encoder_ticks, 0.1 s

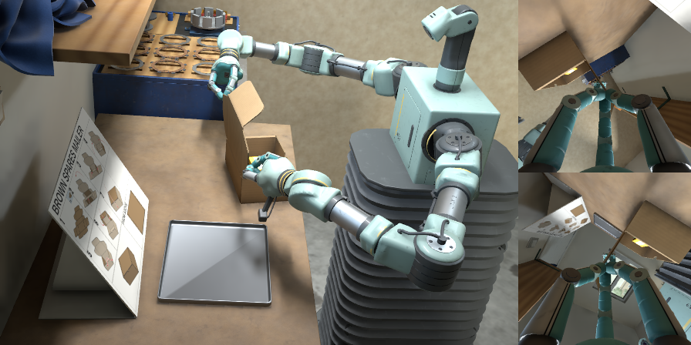R joints 74 52 -60 71 -64 90 -12, 576 -225 1019, 8 95 -31, -100 7 -6, 0, tips 0 -5 146, 7 6 147, -7 5 147. L joints 76 70 -73 117 -64 33 39, 503 168 1018, 41 -86 -30, 91 42 6, 0, tips 0 9 146, 7 -3 147, -6 -3 147. Torso joints 272. Base. Camera 618 1448 1787, -8 -85 -52, -100 5 8
2890,2641,1360,2852,1320,3076,1907,0,0,-5,146,7,6,147,-7,5,147,2909,2847,1216,3384,1320,2427,2486,0,0,9,146,7,-3,147,-6,-3,147,272,0,0,2048

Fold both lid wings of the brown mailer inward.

2898,2634,1354,2828,1316,3096,1898,0,0,-3,144,3,2,145,-3,2,145,2918,2831,1208,3376,1310,2428,2509,0,0,6,145,3,0,144,-1,0,144,272,0,0,2048
